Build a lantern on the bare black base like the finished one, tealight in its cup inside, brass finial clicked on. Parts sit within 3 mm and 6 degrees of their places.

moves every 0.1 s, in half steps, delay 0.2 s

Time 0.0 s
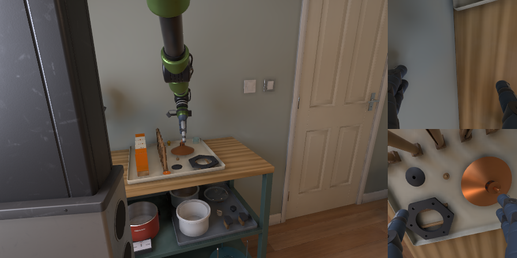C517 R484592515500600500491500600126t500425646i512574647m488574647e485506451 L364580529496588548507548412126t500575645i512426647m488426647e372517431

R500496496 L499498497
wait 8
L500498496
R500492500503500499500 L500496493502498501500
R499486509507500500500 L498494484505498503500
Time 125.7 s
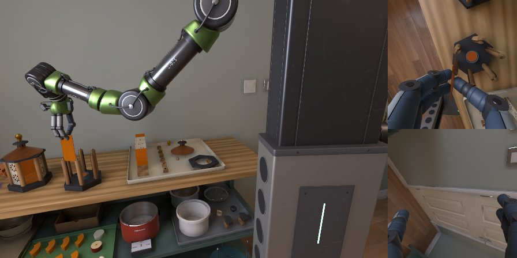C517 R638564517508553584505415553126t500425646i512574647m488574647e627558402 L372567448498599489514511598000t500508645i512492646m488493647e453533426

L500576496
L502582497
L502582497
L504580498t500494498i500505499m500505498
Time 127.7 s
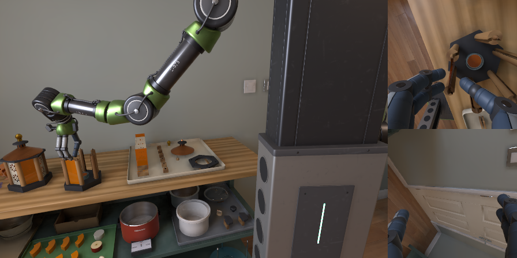C517 R638564517508553584505415553126t500425646i512574647m488574647e627558402 L374586448499600491513509599021t500520645i512481647m488481647e457537425

L639498587500474500500
L644508590500474500500
L644514590502472501500
L644516590503474499500
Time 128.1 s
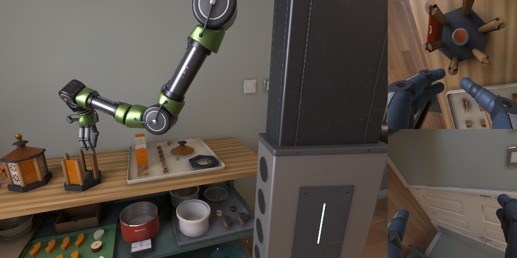C517 R638564517508553584505415553126t500425646i512574647m488574647e627558402 L393582461500600491501509600022t500520645i512481647m488481647e471546428

L644516590503472499500
L637518586503474499500
L628520578503476499500
L605524563503480499500
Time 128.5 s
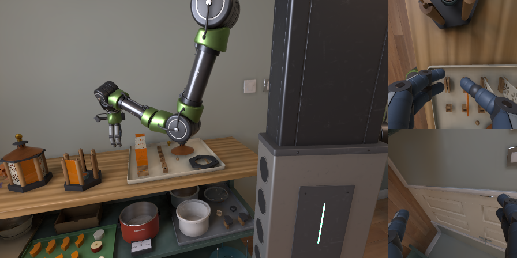C517 R638564517508553584505415553126t500425646i512574647m488574647e627558402 L415584475501600492486508599022t500520645i512481647m488481647e490554429

L576528544501486498500
L546526528
L523518512500496500500
L509508504
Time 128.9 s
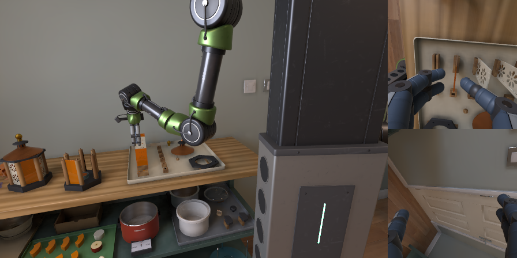C517 R639564517508553584505415553126t500425646i512574647m488574647e627558402 L432588485502600493475507597022t500520645i512481647m488481647e503558428

hold
hold
hold
L502514497t500496500i500504500m500504500
L504530498
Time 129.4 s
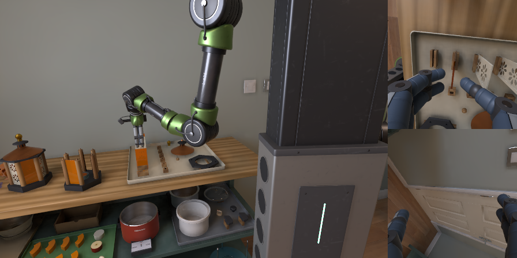C517 R638564517508553584505415553126t500425646i512574647m488574647e627558402 L433590487502600493474507596022t500520645i512481647m488481647e505558427

L504542498t500500501i500501500m500501500
L503542499t500497499i500503499m500504499
L501530498t500498500i500502500m500501500
L501516498t500497499i500502499m500503499
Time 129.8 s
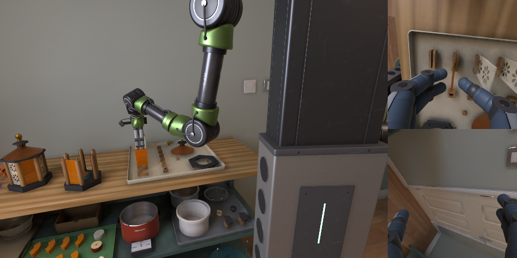C517 R638564517508553584505415553126t500425646i512574647m488574647e627558402 L434594487502600493474508596016t500517645i512484647m488484647e506558426

Lt500495498i500504499m500505498
Lt500499500i500501500m500501500
Lt500497499i500502499m500502499
Lt500498501i500503501m500502501
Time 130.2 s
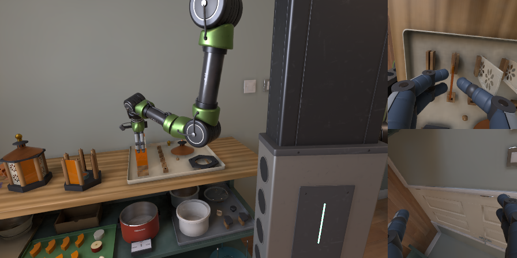C517 R638564517508553584505415553126t500425646i512574647m488574647e627558402 L434598487502600493474507596010t500514644i512487646m488487646e507558426

Lt500498501m500503501
Lt500498501i500503501
Lt500497500i500504500m500504500
Lt500496500i500505500m500505500
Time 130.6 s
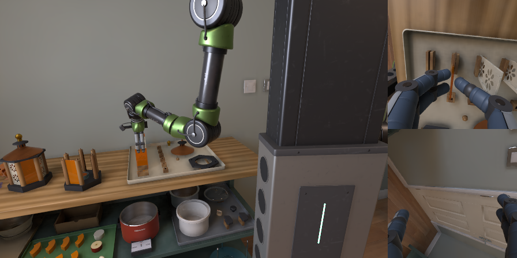C517 R638564517508553584505415553126t500425646i512574647m488574647e627558402 L434598487502600493474507596005t500512645i512490647m488490647e507558426

Lt500496500i500505500m500505500
Lt500498499i500501499m500501499
Lt500495498i500503498m500503498
Lt500492496i500506497m500506497
Li500506497m500506497
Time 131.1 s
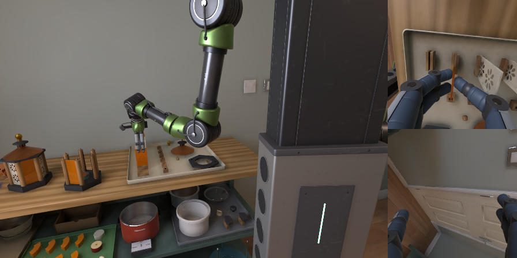C517 R638564517508553584505415553126t500425646i512574647m488574647e627558402 L434598487502600493474507596000t500510646i512492647m488492647e507558426

L501496498t500492496i500507497m500507497
L501482498
L501466498t500493497
L501452498
L501448498
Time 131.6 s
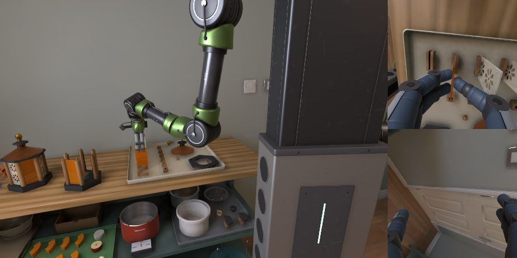C517 R638564517508553584505415553126t500425646i512574647m488574647e627558402 L434597487502600493474507596000t500508645i512493646m488493646e507558426

L502460497
hold
hold
hold
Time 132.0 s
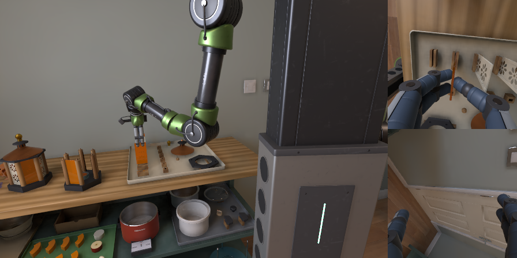C517 R638564517508553584505415553126t500425646i512574647m488574647e627558402 L434590487502600493474507596000t500508645i512493646m488493646e506558427

hold
L499474497
L495448497
L481408493500494500500
L461382487500490500500
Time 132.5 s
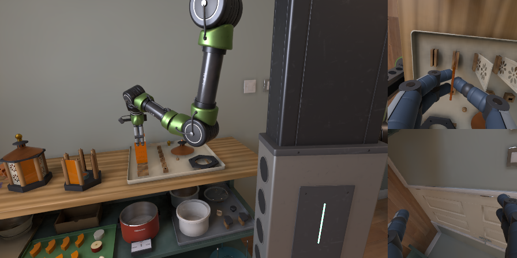C517 R638564517508553584505415553126t500425646i512574647m488574647e627558402 L434589487502600493474507596000t500508645i512493646m488493646e505558427

L428372480500480500500
L397378472499472497500
L367398462499464497500
L347420456499460497500
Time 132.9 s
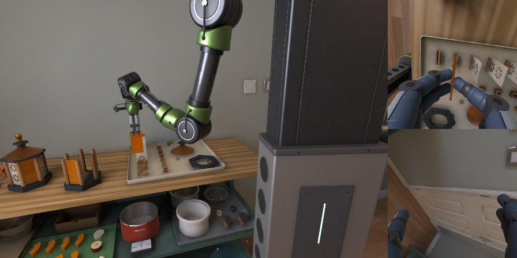C517 R638564517508553584505415553126t500425646i512574647m488574647e627558402 L429573485502600493470507595000t500508645i512493646m488493646e497556431

L335446453498456499500
L329466452497454501500
L327482451497454501500
L329492452497454501500
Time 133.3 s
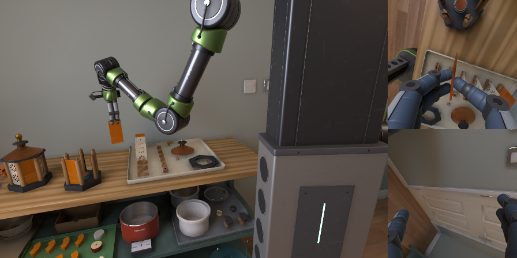C517 R638564517508553584505415553126t500425646i512574647m488574647e627558402 L406560480505600493451508587000t500508645i512493646m488493646e478548437

L339500454497456501500
L355508459497460501500
L392520468498470503500
L429528478498480503500
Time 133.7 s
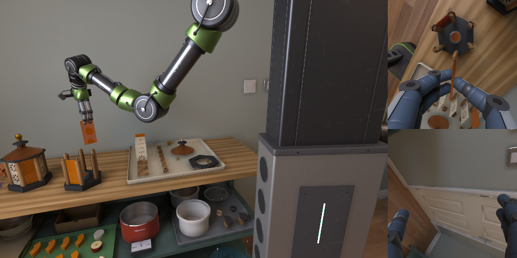C517 R638564517508553584505415553126t500425646i512574647m488574647e627558402 L378558473508599494431510572000t500508645i512493646m488493646e460536438

L465524487
hold
L498504496
hold
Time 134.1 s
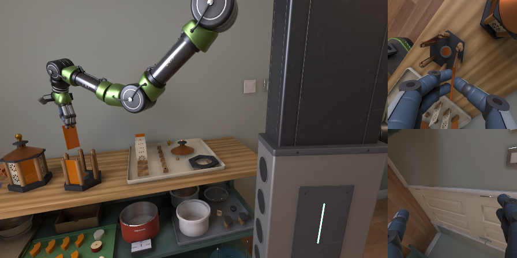C517 R638564517508553584505415553126t500425646i512574647m488574647e627558402 L364561469509599493422511561000t500508645i512493646m488493646e452529438

hold
L501498498502500501500
hold
hold
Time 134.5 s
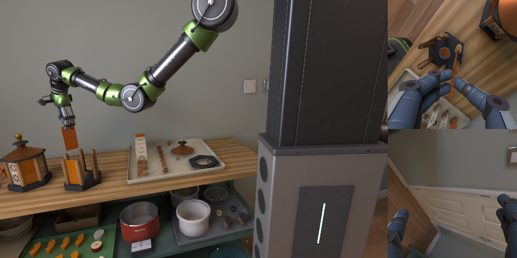C517 R638564517508553584505415553126t500425646i512574647m488574647e627558402 L363562468508599493421511561000t500508645i512493646m488493646e452529438

hold
L503508499
L503516499
L503522499
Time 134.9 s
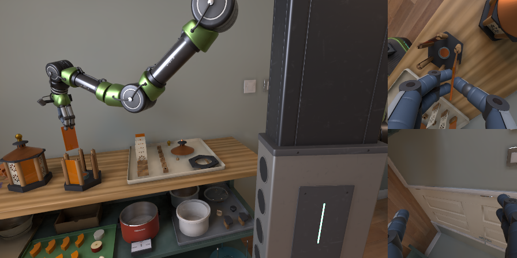C517 R638564517508553584505415553126t500425646i512574647m488574647e627558402 L363562469508599494421510561000t500508645i512493646m488493646e452529438

L503518499
hold
L502504497
L502500497
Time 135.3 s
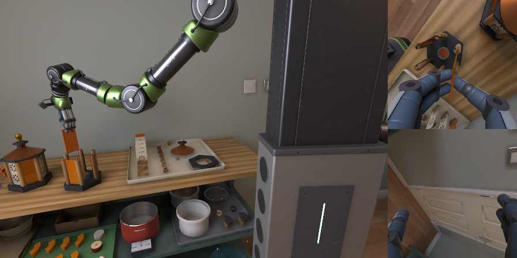C517 R638564517508553584505415553126t500425646i512574647m488574647e627558402 L363565469508599494421510561000t500508645i512493646m488493646e452530438

hold
hold
L504510498
L504526498
L505548496
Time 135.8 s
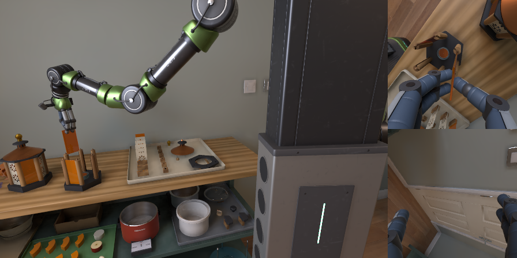C517 R638564517508553584505415553126t500425646i512574647m488574647e627558402 L363566469508599494421510561000t500508645i512493646m488493646e453530437

L504564498
L502576497
L502582497
L502584497
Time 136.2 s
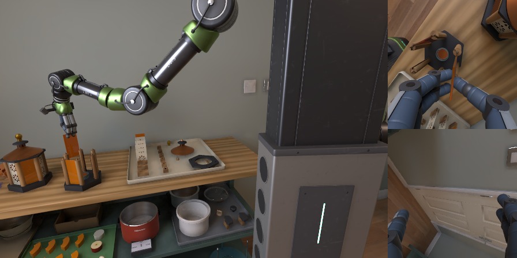C517 R638564517508553584505415553126t500425646i512574647m488574647e627558402 L363572469508599494421510561000t500508645i512493646m488493646e454531437

L502580497t500495498i500505498m500505498
L504566498t500498499i500502499m500502499
L504550498t500501500i500499500m500499500
L504530498t500502500i500498500m500498500
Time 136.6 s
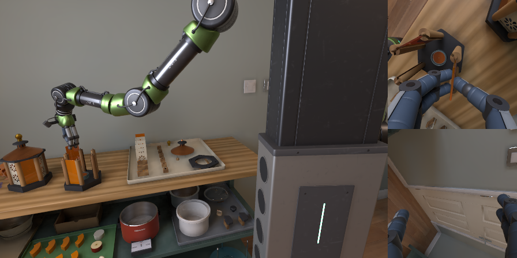C517 R638564517508553584505415553126t500425646i512574647m488574647e627558402 L363586468509599494421511561000t500508645i512493646m488493646e455533437

Lt500503500i500497500m500497500
Lt500504500i500496500m500496500
Lt500506500i500493500m500493500
L501498498
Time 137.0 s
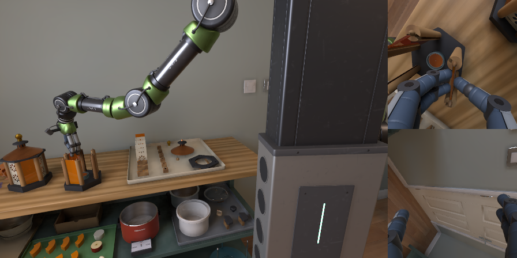C517 R638564517508553584505415553126t500425646i512574647m488574647e627558402 L363593468508599494421510561003t500511645i512491646m488491647e456533437

hold
hold
L501480498t500501500
L504462500t500503500i500497500m500497500
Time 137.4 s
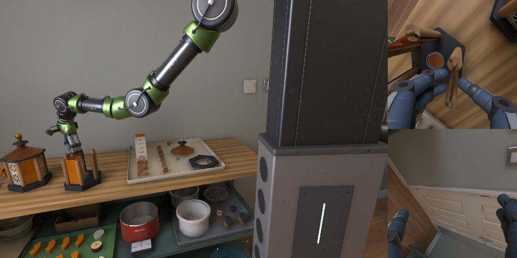C517 R638564517508553584505415553126t500425646i512574647m488574647e627558402 L363593468508599494421510561015t500517645i512484646m488484647e456533437

L523438508500506500500
L548430521500514500500
L587444539502524501500
L618470557502532501500
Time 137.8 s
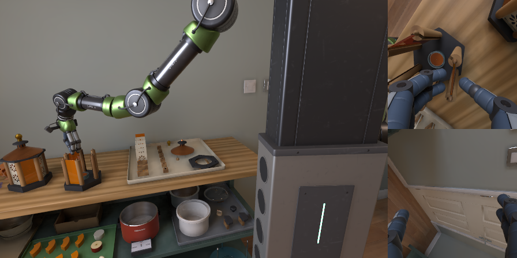C517 R638564517508553584505415553126t500425646i512574647m488574647e627558402 L364588469508599494421510561020t500519645i512482647m488482647e456533437

L642498568503538499500
L650512573503542499500
L655520573503544499500
L653524572502544501500
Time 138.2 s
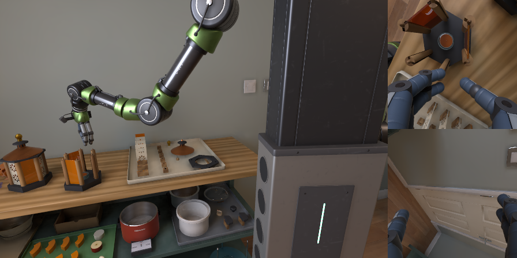C517 R638564517508553584505415553126t500425646i512574647m488574647e627558402 L379582477506600493432509572021t500520645i512481647m488481647e467542437

L653526572502544501500
L650524573502542501500
L642522568501540498500
L627520561501534498500
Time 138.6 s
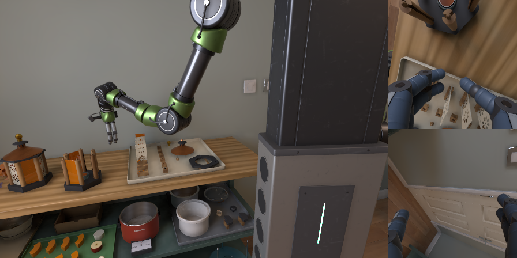C517 R638564517508553584505415553126t500425646i512574647m488574647e627558402 L403586489503600493451508587021t500520645i512481647m488481647e483551437

L598516547501528498500
L574512533501520498500
L543506518
L523502508500506500500
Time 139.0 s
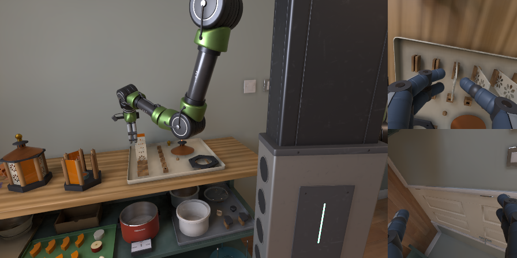C517 R638564517508553584505415553126t500425646i512574647m488574647e627558402 L424589499502600493469507595021t500520645i512481647m488481647e495555436

hold
L503498499
L501498498
hold
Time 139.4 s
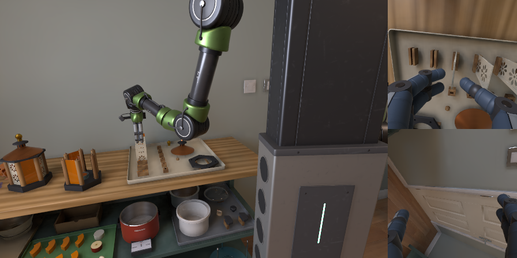C517 R638564517508553584505415553126t500425646i512574647m488574647e627558402 L429590501502600493474508596021t500520645i512481647m488481647e497555435

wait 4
L501514498i500501500m500501500
L504530498t500497499i500503499m500503499
L504544498t500498500i500503500m500503500
L504542498t500499500i500501500m500501500
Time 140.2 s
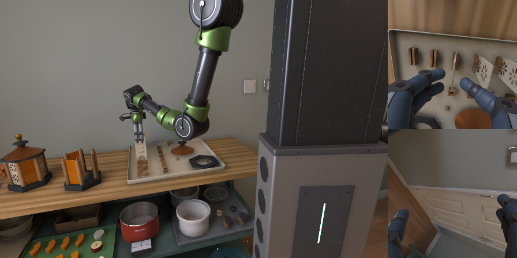C517 R638564517508553584505415553126t500425646i512574647m488574647e627558402 L429591501502600493474508596021t500520645i512481647m488481647e497555435

L503530499t500496499i500503499m500503499
Lt500501500i500501500m500501500
Lt500498499i500502499m500502499
L501500498t500499501i500501501m500502501
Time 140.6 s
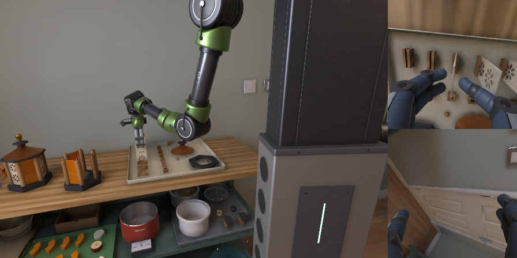C517 R638564517508553584505415553126t500425646i512574647m488574647e627558402 L430597501502600492474508596016t500517645i512484646m488484646e499556434

Lt500498501i500503501m500503501
Lt500498501i500503501m500503501
Lt500496501i500505500m500505500
Lt500496500i500506500m500506500
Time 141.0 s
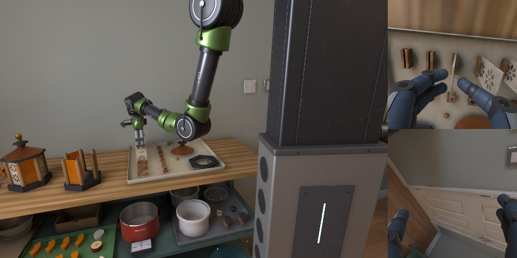C517 R638564517508553584505415553126t500425646i512574647m488574647e627558402 L430598502502600493474508596013t500516645i512486647m488486647e499556434

Lt500495500i500506500m500506500
Lt500495500i500505500m500506500
Lt500495500i500504500
Lt500498499i500502499m500502499
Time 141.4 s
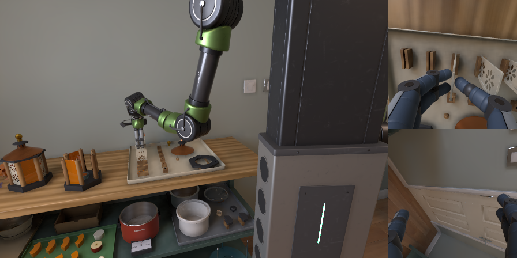C517 R638564517508553584505415553126t500425646i512574647m488574647e627558402 L430598502502600493474508596002t500511645i512492647m488492647e499556434

Lt500495497i500505497m500505497
Lt500492495i500507496m500507496
hold
L502496497t500492496m500507497
L502482497t500492497
L501466498
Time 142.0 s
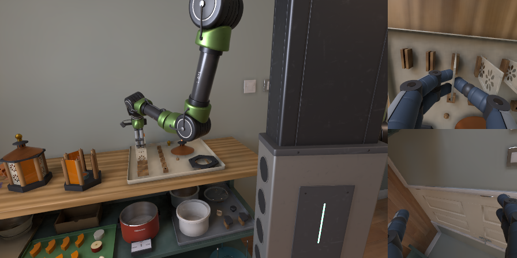C517 R638564517508553584505415553126t500425646i512574647m488574647e627558402 L430598502502600493474508596000t500509645i512494646m488494646e499556434

L501452498
L501448498
L501460498
hold
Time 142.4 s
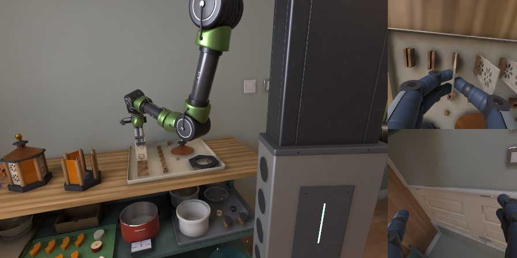C517 R638564517508553584505415553126t500425646i512574647m488574647e627558402 L430595501502600493474508596000t500509645i512494646m488494646e498556435

hold
hold
hold
L495490485500496500500
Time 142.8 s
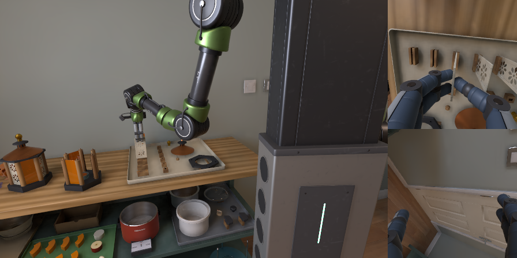C517 R638564517508553584505415553126t500425646i512574647m488574647e627558402 L430590502502600493474508596000t500509645i512494646m488494646e497555435

L485482471500492500500
L471470446501484498500
L456458424501476498500
L442446401500470500500
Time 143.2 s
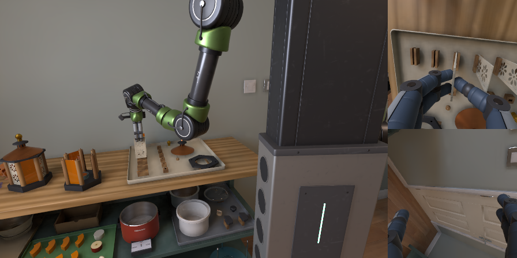C517 R638564517508553584505415553126t500425646i512574647m488574647e627558402 L429589500502600493473508596000t500509645i512494646m488494646e497555435

L432436385500464500500
L425430376498462499500
L423428372498460499500
L421426371498460499500
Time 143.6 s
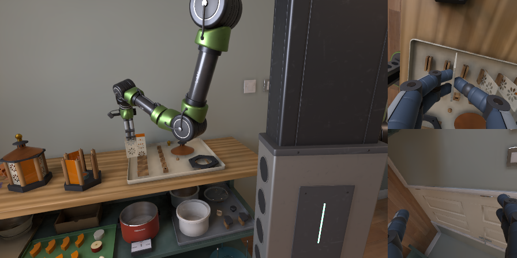C517 R638564517508553584505415553126t500425646i512574647m488574647e627558402 L420582487504600494459507591000t500509645i512494646m488494646e495555432

L421428371496458500500
L419426372496458500500
L415432377496460500500
L409446406498464499500
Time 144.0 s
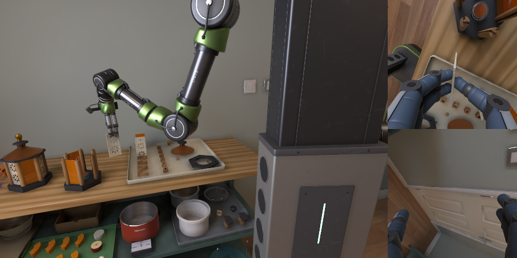C517 R638564517508553584505415553126t500425646i512574647m488574647e627558402 L408570467506600494440508580000t500509645i512494646m488494646e487553430

L402466442497470501500
L415488481497480501500
L434502507
L461504513
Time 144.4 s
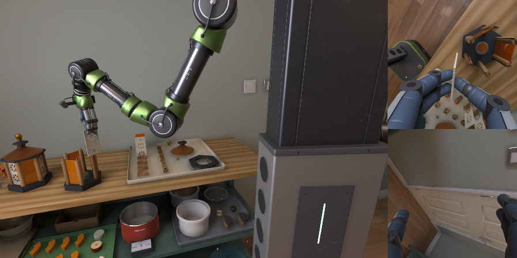C517 R638564517508553584505415553126t500425646i512574647m488574647e627558402 L393562451508600494425510565000t500509645i512494646m488494646e475548427

hold
L496498502
hold
hold
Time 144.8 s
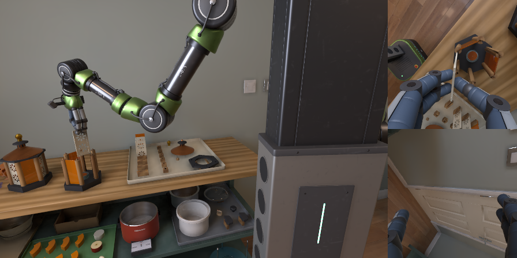C517 R638564517508553584505415553126t500425646i512574647m488574647e627558402 L384562452508599493422510562000t500509645i512494646m488494646e468544429

hold
L503510499
L503518499
L503522499
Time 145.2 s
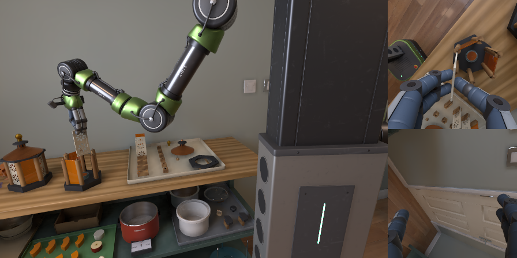C517 R638564517508553584505415553126t500425646i512574647m488574647e627558402 L384562452508599493422510562000t500509645i512494646m488494646e468544429

L501518498
L502510497
L502504497
hold
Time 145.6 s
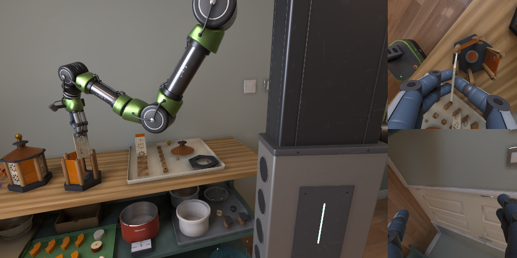C517 R638564517508553584505415553126t500425646i512574647m488574647e627558402 L384565452508599493422510562000t500509645i512494646m488494646e470545428

hold
L502512497502500501500
L503526495
L503548495503498502500
